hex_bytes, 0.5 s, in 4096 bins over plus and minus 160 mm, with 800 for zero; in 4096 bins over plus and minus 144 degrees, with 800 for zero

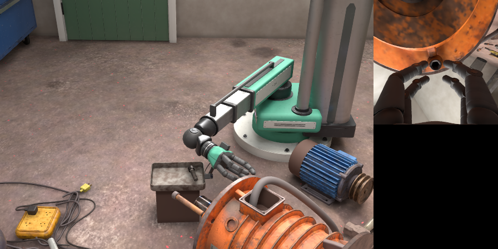R 183 876 1141, 68 14 -72, 58 48 65, 30, tips 18 -22 147, 18 23 147, -18 22 147, -18 -22 146. Camera 1184, 0 51 86, 100 1 0

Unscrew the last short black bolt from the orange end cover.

7FB7E180B8057F986CDEE80D8198018007BC80380079E800800854802
